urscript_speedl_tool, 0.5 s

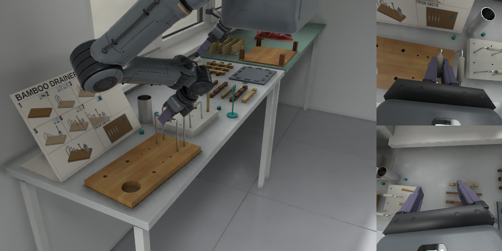R 64 448 1582, -62 77 18, 28 0 96, 84. L -79 544 1091, -53 77 36, 55 0 83, 16. Base. Camera 1483, 0 46 89, 100 0 0

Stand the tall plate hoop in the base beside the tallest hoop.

speedl(in_tool([0.000, 0.000, 0.000, 0.00, 0.00, 0.00]), a=5) # right
rq_move(27) # right
speedl(in_tool([-0.016, 0.000, 0.016, 0.00, 0.00, 0.00]), a=5) # left
rq_move(255) # left
set_base([0.000, 0.000, 0.000])
